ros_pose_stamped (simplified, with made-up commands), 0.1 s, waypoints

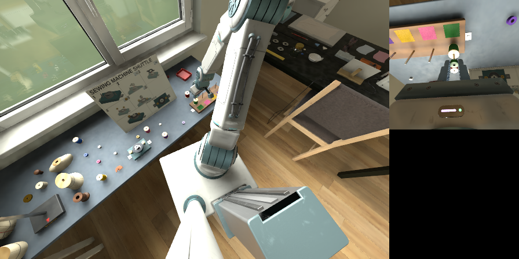R 474 -116 106, 27 8 -96, -30 96 -1, 19. Base. Camera -21 124 764, 39 -18 -91, -42 -91 0
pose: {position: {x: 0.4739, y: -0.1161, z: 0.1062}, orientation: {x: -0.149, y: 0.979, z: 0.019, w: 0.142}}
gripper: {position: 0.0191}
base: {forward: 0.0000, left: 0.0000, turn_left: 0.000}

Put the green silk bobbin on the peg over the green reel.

pose: {position: {x: 0.4741, y: -0.1154, z: 0.0978}, orientation: {x: -0.145, y: 0.979, z: 0.021, w: 0.141}}
gripper: {position: 0.0089}
base: {forward: 0.0004, left: 0.0000, turn_left: 0.001}
